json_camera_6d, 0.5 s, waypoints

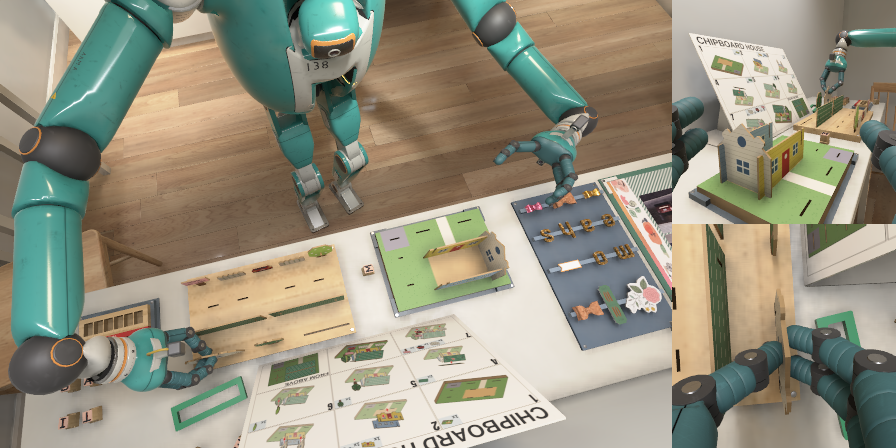R -238 240 587, 45 32 83, 21 87 -45, 0, tips 0 -8 145, 12 8 146, -12 7 147. L 376 -93 638, -71 58 -39, -70 -64 32, 105, tips 0 61 146, 12 -61 146, -12 -60 146. Base. Camera 1524, -3 -36 -93
{"right": {"position": [-0.238, 0.240, 0.587], "rotation": [0.866, -0.381, -0.323, 0.214, 0.868, -0.448], "gripper": 0.000, "thumb": [0.000, -0.008, 0.145], "index": [0.012, 0.008, 0.146], "middle": [-0.012, 0.007, 0.147]}, "left": {"position": [0.376, -0.093, 0.638], "rotation": [0.069, -0.502, -0.862, -0.698, -0.642, 0.318], "gripper": 0.105, "thumb": [0.000, 0.061, 0.146], "index": [0.012, -0.061, 0.146], "middle": [-0.012, -0.060, 0.146]}, "base": [0.000, 0.000, 0.000]}

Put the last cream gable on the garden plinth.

{"right": {"position": [-0.231, 0.207, 0.507], "rotation": [0.873, -0.359, -0.331, 0.188, 0.873, -0.450], "gripper": 0.000, "thumb": [0.000, 0.008, 0.136], "index": [0.012, -0.005, 0.140], "middle": [-0.012, -0.006, 0.141]}, "left": {"position": [0.376, -0.093, 0.638], "rotation": [0.067, -0.503, -0.862, -0.698, -0.641, 0.320], "gripper": 0.105, "thumb": [0.000, 0.061, 0.146], "index": [0.012, -0.061, 0.146], "middle": [-0.012, -0.061, 0.146]}, "base": [0.000, 0.000, 0.000]}
